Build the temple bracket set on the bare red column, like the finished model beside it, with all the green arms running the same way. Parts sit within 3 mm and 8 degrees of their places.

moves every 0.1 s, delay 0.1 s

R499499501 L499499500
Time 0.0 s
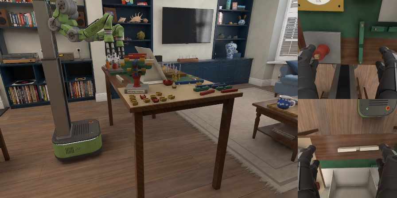C519 R425529602500600500466500594126t518426647i518574647m482574647r482426647e355493620 L429541698500600500534500406126t518574647i518426647m482426647r482574647e354494709

R499496501 L499496500
R498490500e500491500 L499490501e500491500
R498483500e500484500 L498483501e500484500
R498480500e500481500 L498480500e500481500
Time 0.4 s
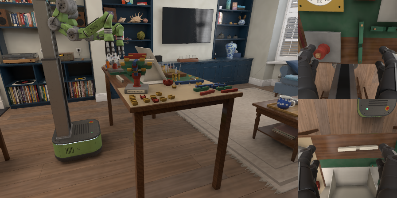C519 R426525602500600500466500594126t518426647i518574647m482574647r482426647e355489620 L429537698500600500534500406126t518574647i518426647m482426647r482574647e354491709

R498483501e501484500 L498484500e500483500
R499491501e501492500 L499491501e500490500
hold
hold
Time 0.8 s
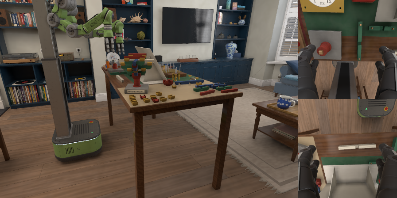C519 R425521602500600500466500594126t518426647i518574647m482574647r482426647e355485620 L429533698500600500534500406126t518574647i518426647m482426647r482574647e354486709

R499499500
hold
Rt500502500i500499500m500499500r500501500 L497499500t500498500i500502500m500502500r500498500
R507498499t500507500i500493500m500493500r500507500 L489498501t500493500i500507500m500507500r500493500
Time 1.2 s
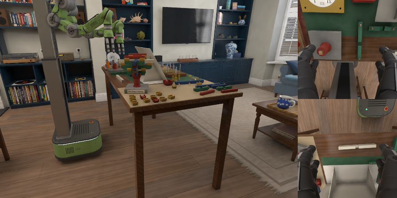C519 R426521602500600500466500594126t518427647i518574647m482574647r482426647e355485620 L429533698500600500534500406126t518574647i518426647m482426647r482574647e354486709

R519498496t500512500i500488500m500488500r500512500 L478496502t500488500i500512500m500512500r500488500
R533497493500498499500t500511500i500489500m500489500r500511500 L470495503t500489500i500511500m500511500r500489500
R543495491500496499500t500509499i500490499m500490499r500510499 L466494504t500491500i500511500m500511500r500489500
R547489491500491499500t500506500i500489500m500489500r500511500e545483491 L470495504500500500500t500494500i500511500m500511500r500489500e484502502
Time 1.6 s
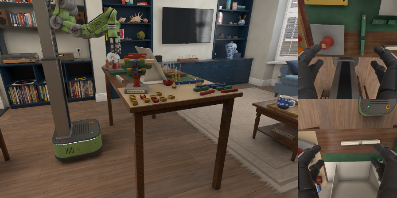C519 R436520599500600500464500593107t518438647i518562647m482562647r482438647e364484617 L420531699500600500534500406108t518562647i518438647m482438647r482562647e347488710

R546482491500485499500t500505500i500489500m500489500r500511500e524488495 L477496502t500495500i500511500m500511500r500489500e481501502
R535478493499481499500t500505500i500488500m500488500r500512500 L486498501t500495500i500511500m500511500r500489500
R522476496499480500500t500506500i500489500m500489500r500511500 Lt500494500i500511500m500511500r500489500
R512478498500483499500t500508500i500496500m500496500r500504500 Lt500492500i500511500m500511500r500489500
